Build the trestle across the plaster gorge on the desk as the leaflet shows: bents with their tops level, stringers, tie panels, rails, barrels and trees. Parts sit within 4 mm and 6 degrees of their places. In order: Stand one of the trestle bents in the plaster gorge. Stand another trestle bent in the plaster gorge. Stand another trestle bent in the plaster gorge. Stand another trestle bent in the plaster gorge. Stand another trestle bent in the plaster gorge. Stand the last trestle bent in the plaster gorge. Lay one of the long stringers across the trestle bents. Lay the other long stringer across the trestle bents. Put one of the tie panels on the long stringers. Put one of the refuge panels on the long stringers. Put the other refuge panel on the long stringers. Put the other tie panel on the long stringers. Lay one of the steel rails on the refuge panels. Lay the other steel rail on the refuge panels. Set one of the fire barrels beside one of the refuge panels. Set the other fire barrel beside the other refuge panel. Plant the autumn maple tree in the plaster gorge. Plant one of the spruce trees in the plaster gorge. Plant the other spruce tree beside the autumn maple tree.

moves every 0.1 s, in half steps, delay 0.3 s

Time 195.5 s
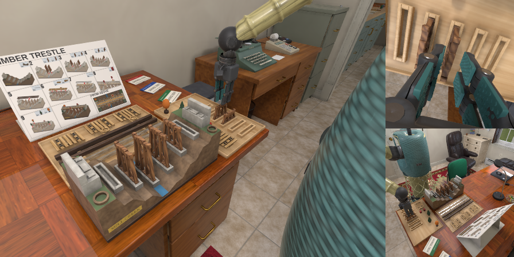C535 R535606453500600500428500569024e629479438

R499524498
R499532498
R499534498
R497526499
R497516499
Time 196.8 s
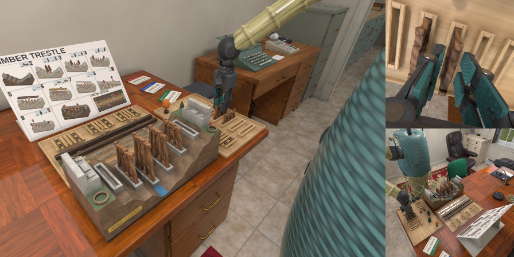C535 R535614453500600500428500569016e626482440

hold
Re540520505
R497502499e554540513
Re560550516
Re562552515
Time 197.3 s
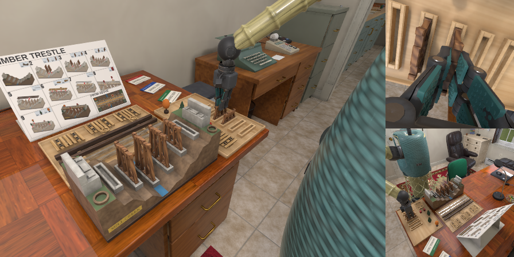C535 R535613453500600500428500569009e627483441

R499504498e558552513
Re557552511
R499500498e552542507
R500494500
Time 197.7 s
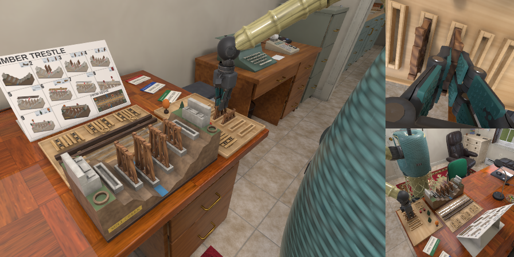C535 R535613453500600500428500569009e634493444

R499480498
R498458497500500500500
R496436493500504500500e542480485
R492416491500512500500e540472481
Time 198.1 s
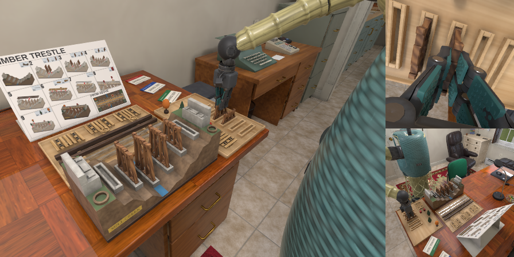C535 R535611453500600499428500569009e638497445

R487406485499520498500e534462478
R479404475499524498500e524456477
R470406464500528500500e515454478
R464412454500528500500e506454478
